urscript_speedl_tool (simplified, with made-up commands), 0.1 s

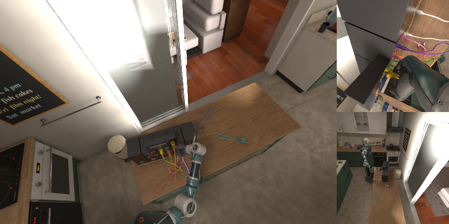R -130 1069 365, -99 3 16, 4 99 10, 0, tips 16 36 106, 18 57 110, 7 45 63, -10 43 56, -21 41 51. Base. Camera 2213, -12 84 53, 99 14 0

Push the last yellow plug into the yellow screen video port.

speedl(in_tool([0.015, -0.002, 0.009, 0.00, 0.00, 0.00]), a=5)
rq_move(255)
set_thumb([0.000, 0.000, 0.000])
set_index([0.000, 0.000, 0.000])
set_middle([0.000, 0.000, 0.000])
set_ring([0.000, 0.000, 0.000])
set_little([0.000, 0.000, 0.000])
set_base([-0.002, 0.000, -0.01])
